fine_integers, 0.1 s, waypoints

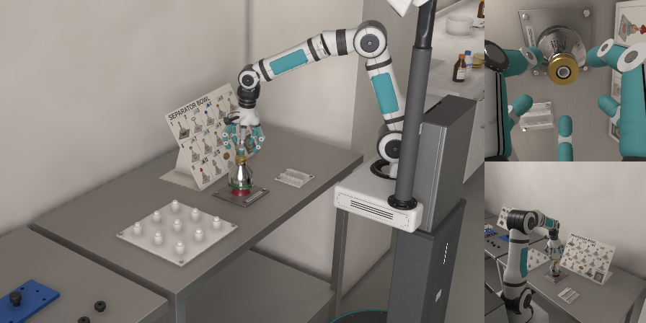R 529 215 1063, 9 4 -100, 54 -84 2, 79, tips 0 -48 147, 45 -15 147, 28 39 146, -28 38 146, -45 -15 146. Base. Camera -692 1875 2007, 53 -72 -44, -80 -59 1
52888,21482,106346,-29976,-8827,-1549,7933,0,-4815,14652,4478,-1474,14663,2769,3850,14626,-2786,3837,14630,-4478,-1470,14645,0,0,0

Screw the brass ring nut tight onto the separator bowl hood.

52754,21401,107352,-29631,-9613,-2543,8897,0,-5240,14649,5025,-1640,14656,3054,4275,14620,-3079,4254,14622,-5026,-1642,14638,-8,24,0
